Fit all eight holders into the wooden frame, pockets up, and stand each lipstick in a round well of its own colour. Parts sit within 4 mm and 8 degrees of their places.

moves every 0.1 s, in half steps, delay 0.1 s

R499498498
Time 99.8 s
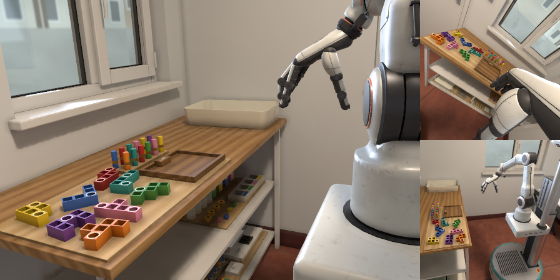C516 R568546496500600500411500545136t521485675i530648677m506649678r482650673l460647646e576440395

Ri499500500m500497500
Ri497500500m500473498r500485502l500497502
Ri494500500m501438479r501441491l502469509
Ri493500499m502423446r502416458l509424494
Rm503444439r503429424l510414454
Rm502477457r501468434l507445436
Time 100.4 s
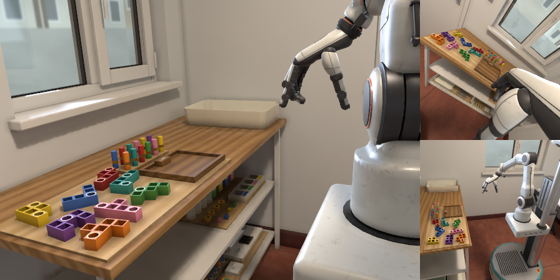C516 R568546496500600500411500546104t521484675i523646677m507573640r484573647l466588650e576440394

Rr501494465l501486451
Rm500499491l501501482
Ri499501500m500500493r501500497l501501491
R495496494t500506501i499496500
R484488485t500511501i500490500
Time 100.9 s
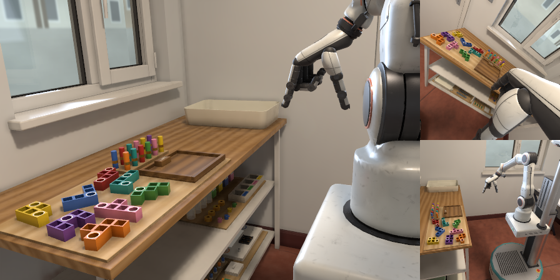C516 R567546496500600500411500546097t521484675i521644678m509562606r486557594l470555587e575439394

R469484471t500513501i500488500
R453486459t500513500i500489500
R439494445500498500500t500512500i500488500
R426498434t500513500i500488500
R423500430t500513500i500489500
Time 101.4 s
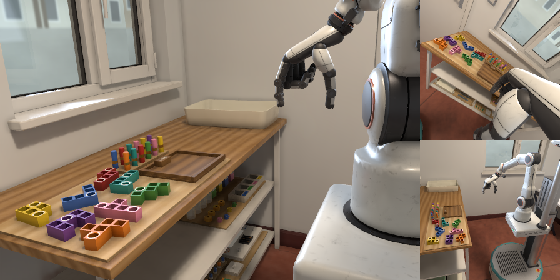C516 R555543485500600501411500545067t522505676i521624678m509562605r486557593l470555585e572438379

R421500428500498503500t500512500i500488500
R421502428t500511500i500488500
R421504428500498503500t500510500i500488500
R418504428t500510500i500488500
R420504429500498503500t500509500i500487500
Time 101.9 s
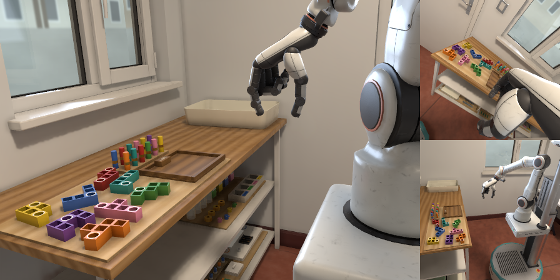C516 R534544466500600501410500544040t522523677i521606678m509562605r486557593l470555585e574440359

R423504430t500510500i500487500
R445502450t500510500i500487500
R476500479t500511500i501487500
Rt499511500i500493500
Rt500511500i501494500
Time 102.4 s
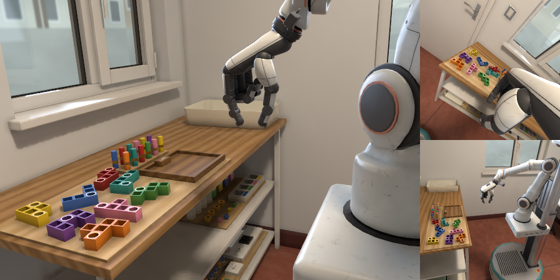C516 R520545453500600501410499543015t522538677i522586679m509562605r486557593l470555585e580443352

Rt500511500
Rt501503499i501493498
Rt500501500i500499500 B501498500
Rt500501500i500499500 B505490500
Rt500511497i501491497m500500498r500501498l500501498 B511480500
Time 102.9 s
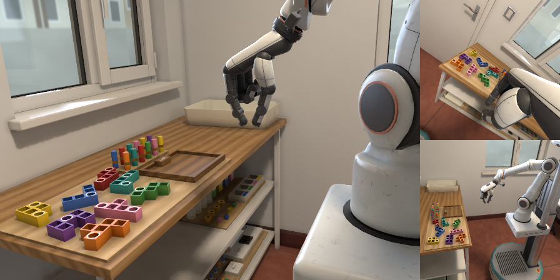C516 R520545454499600501410498543002t522547676i523580678m509562605r486557593l470555585e579443354

Rt500501500i500501500m500500501r500501500l500501500 B517469500
Rt500501500i500499500m500500501r500500501 B522460499
Rt501506499i501496499m500500498r500500498l501500498 B526453499
Rt499499501i499503501m500499500r500500501l501499500 B528448500
Rt499499501m500500501 B530445500
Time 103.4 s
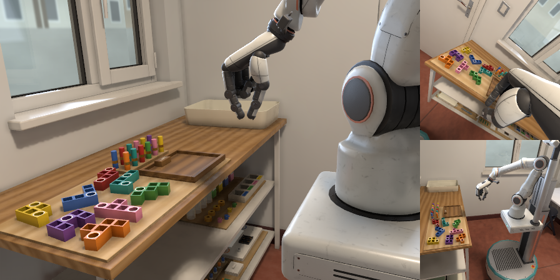C516 R519545477499600501410498543000t522555675i524575677m509562604r486557592l470556583e579443379

Rm500500502 B531444499
B530445499
B529446499
B526452500
B522460500
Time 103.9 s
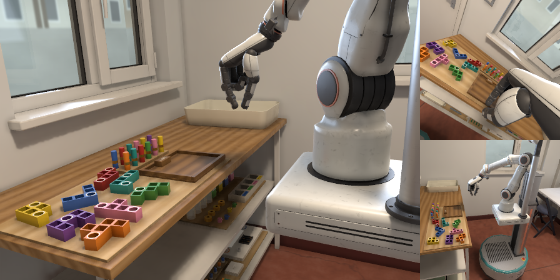C516 R519545512499600501410499544000t521552677i523581679m509562606r486557594l470555585e578443413

B518468500
B513477499
B506488500
hold
hold
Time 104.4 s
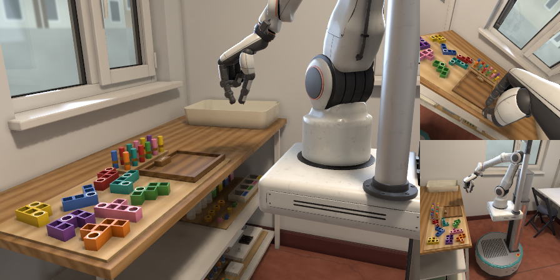C516 R518545527499600500410499543000t521552677i523581679m509562606r486557594l470555585e577443425

hold
hold
hold
R500502500
R500512500e500512500
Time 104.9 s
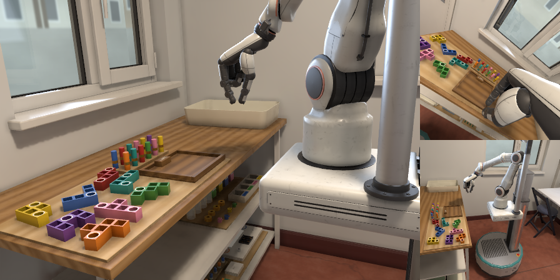C516 R518545526499600501410499543000t521552677i523581679m509562606r486557594l470555585e577443425

R500526500e500528500
R500538500e500538500
R500548500e498540504
R500550500e498538504
R500546500e500540503
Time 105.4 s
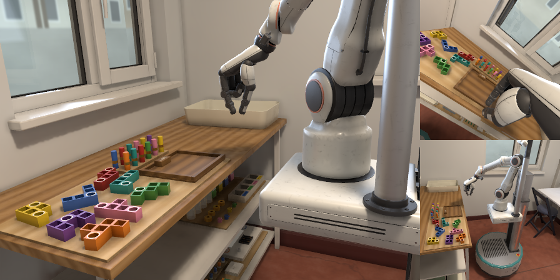C516 R518556526499600501410499543000t521552677i523581679m509562606r486557594l470555585e577452425

R500540500e500540500
R501536502e500540497
R501534502e500540497
R500538500e502542499
R500542500e500542500
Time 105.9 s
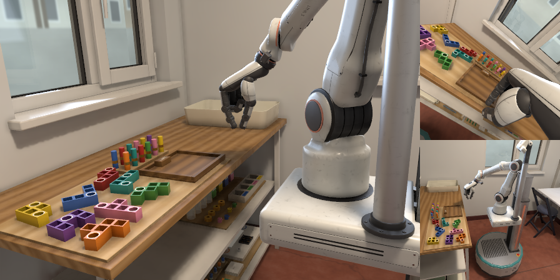C516 R518567526499600501410499543000t521552677i523581679m509562606r486557594l470555585e577463425

R500542500e500542500
R500540500e500542500
R500540500e500542500
R500536500e502542499
R500526500e502542493
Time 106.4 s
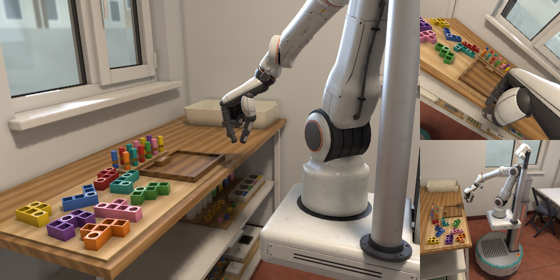C516 R518578526499600501410499543000t521552677i523581679m509562606r486557594l470555585e577474425

R500514500e502528496
hold
hold
hold
hold
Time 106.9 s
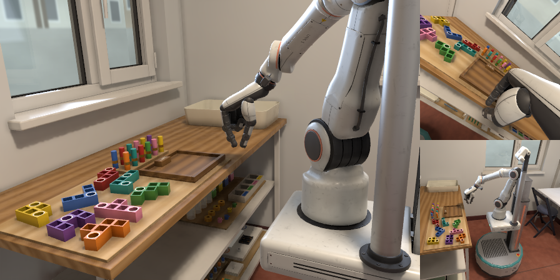C516 R518580526499600501410499543000t521552677i523581679m509562606r486557594l470555585e577478424

hold
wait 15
R483500505
R463500506
R443500502
R427498492501498502500
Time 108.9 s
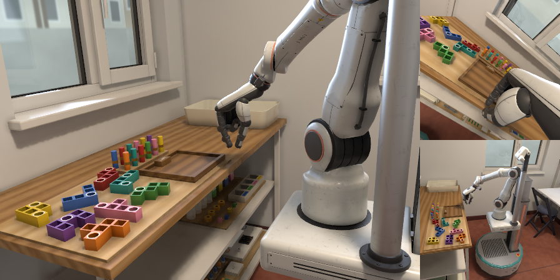C516 R511580527499600500410499543000t521552677i523581679m509562606r486557594l470555585e579477429

R412498478
R400498465
R403498452501498504500
R405498440
R410498430501498504500
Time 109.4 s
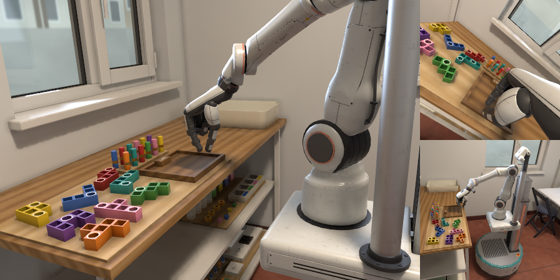C516 R486580517500600501409499542000t521552677i523581679m509562606r486557594l470555585e582475438

R416500425
R419502419
R422504417500498506500
R425504414
R430504410
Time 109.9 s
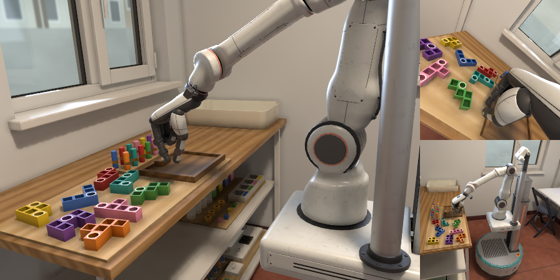C516 R464582496499600502409498541000t521552677i523581679m509562606r486557594l470555585e582474446

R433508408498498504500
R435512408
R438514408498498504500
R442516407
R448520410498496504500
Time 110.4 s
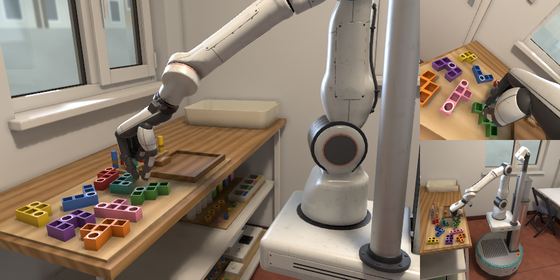C516 R446585471498600502408497540000t521552677i523581679m509562606r486557594l470555585e571473452

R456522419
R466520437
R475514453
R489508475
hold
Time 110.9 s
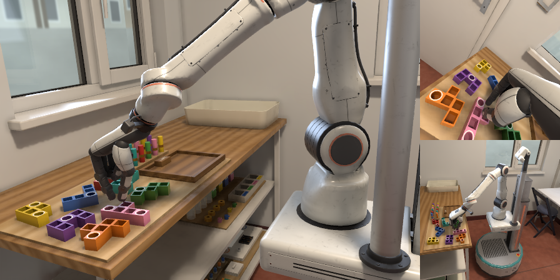C516 R438590456497600502408496538000t521552677i523581679m509562606r486557594l470555585e561474451

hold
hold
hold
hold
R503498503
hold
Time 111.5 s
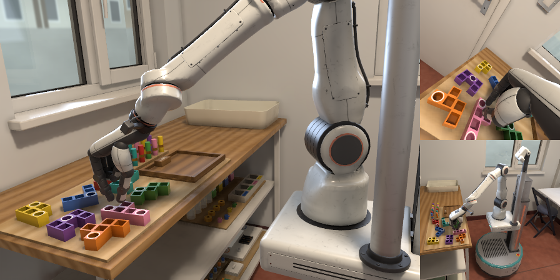C516 R438590456496600501408496538000t521552677i523581679m509562606r486557594l470555585e561474451

hold
hold
R507494496
R513490491
R521494484
R527504479
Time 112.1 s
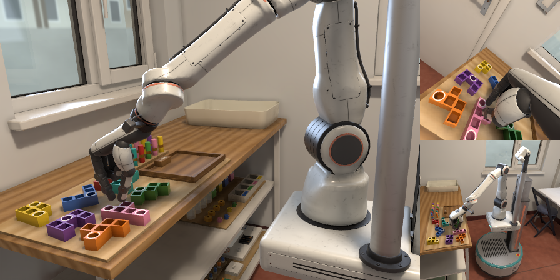C516 R440589454496600501408496538000t521552677i523581679m509562606r486557594l470555585e564473451

R525512480
R518516487
R509510495499500498500
hold
hold
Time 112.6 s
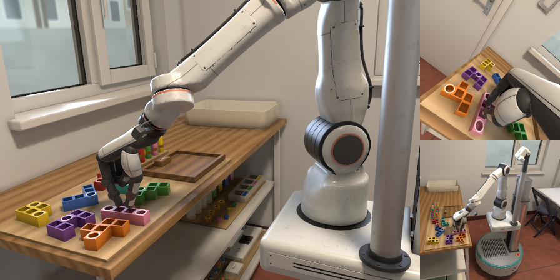C516 R444591451496600501408496538000t521552677i523581679m509562606r486557594l470555585e566473451

hold
R501512502
R500524500
R500526500
R501518502
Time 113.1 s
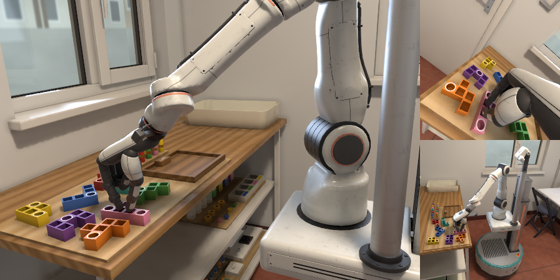C516 R444595451497600501408497538000t521552677i523581679m509562606r486557594l470555585e563473451

R501508502
Ri500501500
hold
Ri500497500
Ri500496500
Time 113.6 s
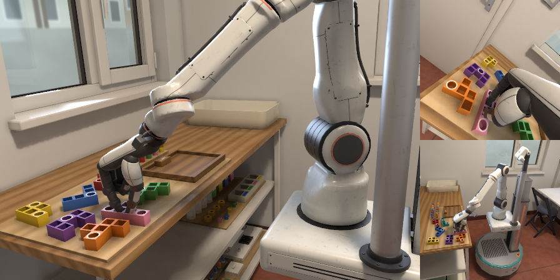C516 R444597451497600501408497538000t521553676i523580678m509562606r486557594l470555585e562473451

Ri500495500
Rt501500500i500497500
Rt501505499i501495498m500500498r500500499l500501499
Rt502510497i502491496m500499495r500500496l500500497
R501498502t501513496i502488495l501500496
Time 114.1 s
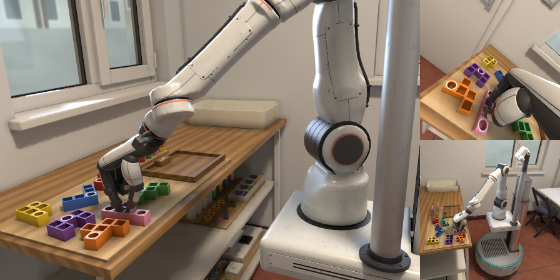C516 R444597451497600501408497538000t521553676i523577678m509562604r486557592l470556583e562474451

R503484503500502500500m500500495r500500496l501501496
R504466507498504501500m500500495r500500496l501501496
R509450519498510501500r500500496l501501496
R516444537500520500500m500500496r500501496
R522452550502528499500m500500496r500501496l500501497
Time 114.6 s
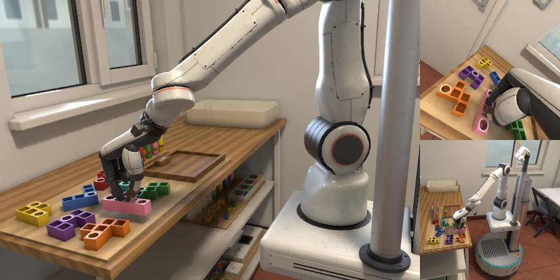C516 R446587455496600501411496546000t521554676i523577678m509562597r486557586l470557577e569473452

R527466559500534497500
R528480563500538497500m500500496r499501496l500501497
R528486566502538499500
R529490567502538499500m500501497r499501497l500501498
R529492567502538499500
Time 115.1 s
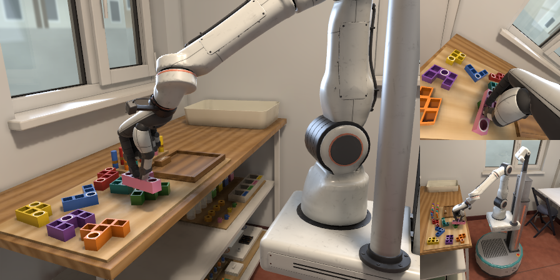C516 R453582471497600501432497573000t521554676i523577678m509562591r486558581l469558573e574473452

R529494567503538497500t502511497m500502498r500502499l500501499
R528496566503536497500
R528498566503538497500
R528500566503538497500m500500499r500502499
R528500566503538497500
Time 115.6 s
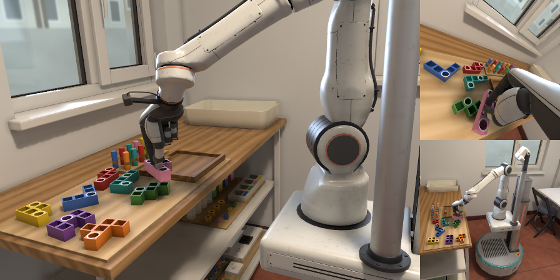C516 R461581489499600501461498592000t521554676i523577678m509564590r486560580l469559573e572473452

R528502566503538500500
R530502564503538500500
R531502566503538497500
R528502566503538497500
R528504566504538499500
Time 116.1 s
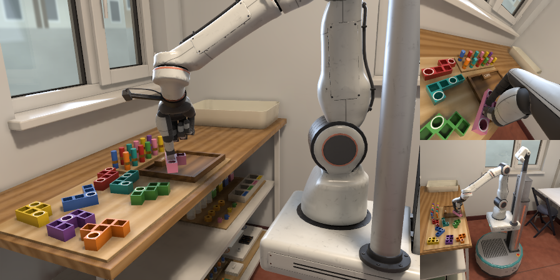C516 R469582507499600502496498600000t521554676i523577678m509564589r486561579l469559572e566473452

R530506564504538499500
R530506564503538497500
R529508567503538497500
R528510566504536499500
R527512561504536499500
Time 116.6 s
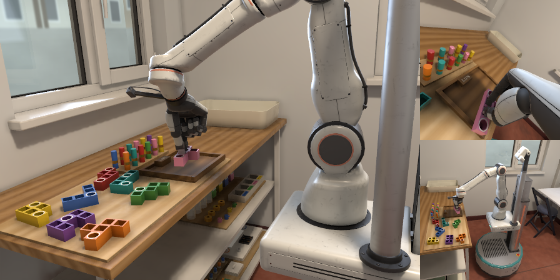C516 R477584524501600503531497595000t521554676i523577678m509564589r486561579l469559572e557474457

R526514554503532500500
R520520541503524500500
R514522531503518497500
R508516515
hold
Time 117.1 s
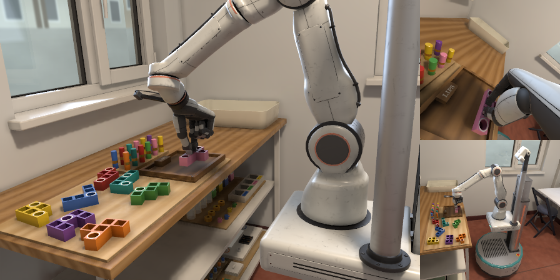C516 R481589534502600504549495587000t521554676i523577678m509564589r486561579l469559572e549476462

R503498500501500502500
hold
hold
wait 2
R500498497
hold
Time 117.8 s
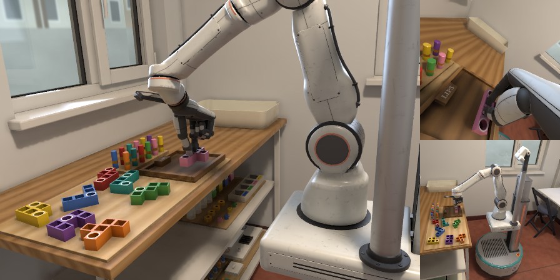C516 R481589534502600505549495587000t521554676i523577678m509564589r486561579l469559572e549476461

hold
hold
R501508502497500500500
R503518503495498497500
R503522503496498498500
R501518502
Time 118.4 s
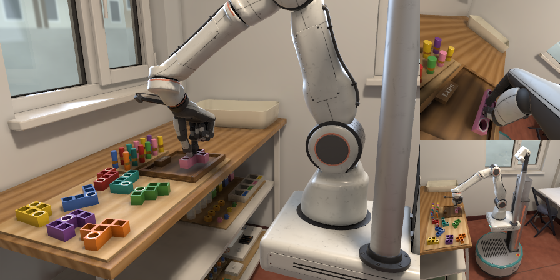C516 R481591534503600502548497587000t521554676i523577678m509564589r486561579l469559572e548477463

R503510500
hold
hold
R503502500t501509497i501491497
R504508499t500503499i500497499
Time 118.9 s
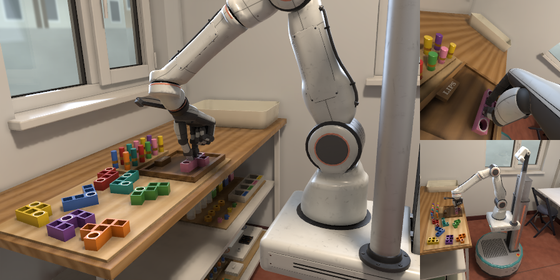C516 R481594535503600502548497587000t521554676i523577678m509564589r486561579l469559572e547477463

Rt500499500i500501500
R502502499t500499500i500501500
Rt500498500i500501500
R503498500i500501500
R503496500
R501494502
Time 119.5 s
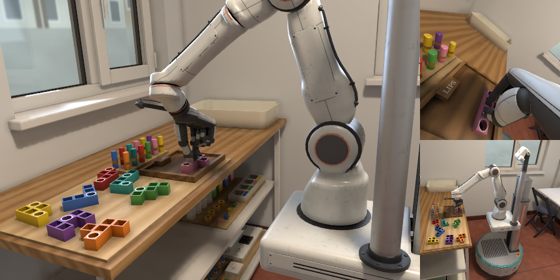C516 R482595535503600502548497587000t521551676i523579678m509564589r486561579l469559572e547477463

R501492502
R503488500
R502478499
R499468496i500502500m500499502r500499501l500499501
R490466474500498500500t500501500m500497505r500496504l501498505
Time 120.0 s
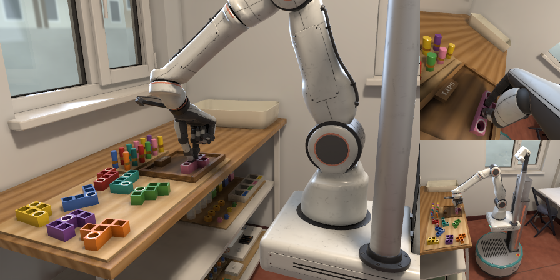C516 R482591534503600502548497587000t521551676i523579678m509564589r486561579l469559572e549476462

R478472447i499502500m500496508r500497509l500498504
R468480424500496500500m500499509r500500507l501498508
R462488411500494500500m500500506r500499505
R460494405m500499505r500500503l501500504
R458496404497496500500m500500503r500500503l501500503
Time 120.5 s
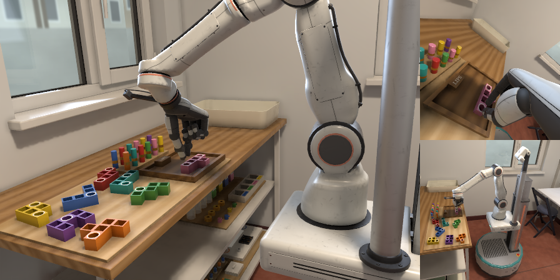C516 R474585517502600503546496589000t521552676i523581678m509561600r486558589l469556581e550476457

R458498404497494500500m500500503r500500503
R461500407498494501500m500501503r499500503
R460502405496494501500l500500501
R460502405496496501500m500501502r500499502
R461500407497496500500
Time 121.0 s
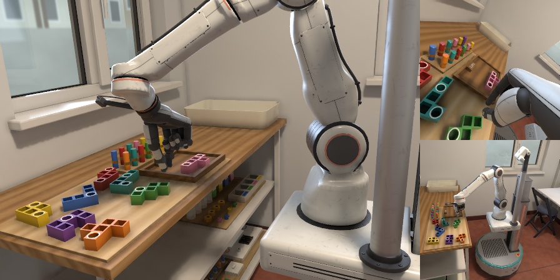C516 R462585491502600504541496591000t521552676i523581678m509561605r486558593l470556584e544477452

R458502404498494501500
R458504404497494503500
R460504405496494501500
R460504405
R460506402497496500500
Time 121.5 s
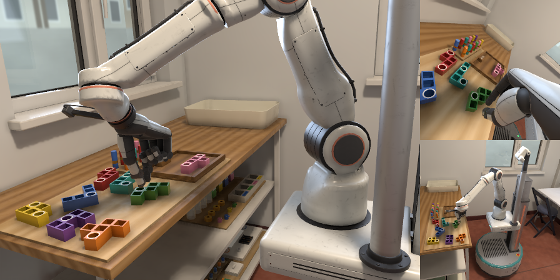C516 R451585465502600504537496593000t521552676i523581678m509562605r486557594l470556584e534481445

R460508405498494501500
R462508408497494503500
R463510412497494503500
R466514421
R476520442
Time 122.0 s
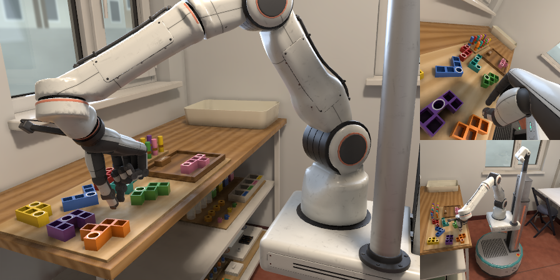C516 R440588440501600504533496594000t521552676i523581678m509562605r486557594l470556584e523488435

R484524463496498501500
R493516482
R499506496498498501500
hold
hold
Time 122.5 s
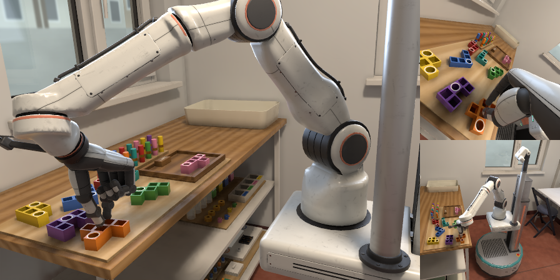C516 R437592433501600504532496595000t521552676i523581678m509562605r486557594l470556584e520491433

R501510502
R501524502
R501526502
R501518502
R503508500t501499500
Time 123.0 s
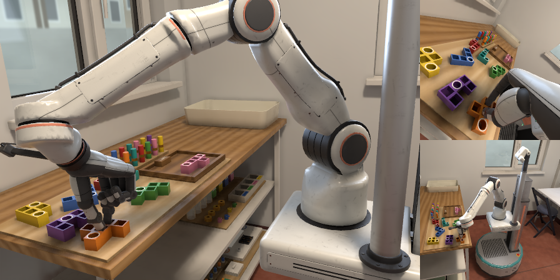C516 R436596433501600503532497595000t521552676i523581678m509562605r486557594l470556584e518492432

hold
Rt501498501i500501500
Rt500497501i500498500
Ri500496501
hold
Ri501494500
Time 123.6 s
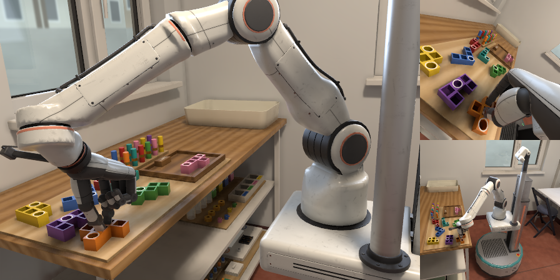C516 R437597433501600503532497595000t521552676i523578679m509562605r486557594l470556584e519492432

Rt501504499i501495498m500500499r500500499
Rt501510497i501492496m500500496r500500496l501500497
R501500502t502514496i502489495m500499495
R502486506500496500500m500500495r500500496l501501496
R505472512500492500500t501511497m500500495r500500496l501501496
